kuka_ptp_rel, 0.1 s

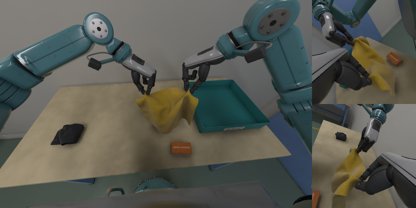R joints 71 43 -35 120 91 -94 16, 412 -143 1100, -17 8 -98, 58 82 -3, 0, tips 17 35 125, 17 51 125, 6 45 63. L joints 94 26 -74 93 112 -72 -31, 442 5 1066, -8 -4 -100, 14 99 -5, 0, tips 14 -36 125, 17 -51 126, 6 -45 63. Torso joints 295. Base. Head -5 51. Camera 149 -7 1345, 63 -5 -77, -8 -100 0

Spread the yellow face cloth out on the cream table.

R: PTP_REL {A1 1.21, A2 -3.22, A3 -1.36, A4 -0.70, A5 0.36, A6 -0.05, A7 0.38}
L: PTP_REL {A1 -0.13, A2 3.60, A3 1.15, A4 2.53, A5 1.72, A6 -1.62, A7 1.14}
